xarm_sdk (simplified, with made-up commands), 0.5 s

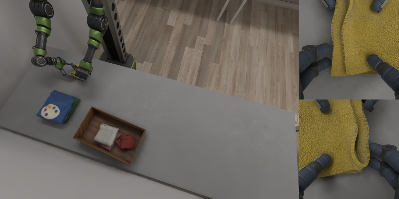R 485 -43 818, 4 53 -85, 100 0 5, 52, tips 0 -35 146, 12 34 147, -12 34 147. L 487 50 817, 5 -53 -85, -100 0 -6, 52, tips 0 35 146, 12 -34 147, -12 -34 147. Base. Camera 887 732 1835, -33 -9 -94, -28 96 1
right.set_servo_cartesian([485.0, -43.1, 818.3, 176.4, -32.0, 92.1])
right.set_gripper_position(352)
right.move_thumb(0.0, -35.3, 145.7)
right.move_index(11.5, 34.4, 146.9)
right.move_middle(-11.5, 33.6, 147.0)
left.set_servo_cartesian([487.3, 49.8, 817.0, -176.1, -32.0, -92.1])
left.set_gripper_position(352)
left.move_thumb(0.0, 35.5, 145.6)
left.move_index(11.5, -34.1, 146.9)
left.move_middle(-11.5, -33.6, 146.7)
base.move(0.0, 0.0, 0.0)

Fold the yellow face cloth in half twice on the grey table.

right.set_servo_cartesian([492.8, -42.7, 818.6, 176.4, -32.0, 92.1])
right.move_thumb(0.0, -35.2, 145.8)
right.move_index(11.5, 34.5, 146.8)
right.move_middle(-11.5, 33.7, 147.0)
left.set_servo_cartesian([496.2, 50.0, 818.0, -176.1, -31.9, -92.1])
left.set_gripper_position(355)
left.move_thumb(0.0, 35.6, 145.7)
left.move_index(11.5, -34.4, 146.9)
left.move_middle(-11.5, -34.5, 146.8)
base.move(-0.1, 0.0, 0.0)
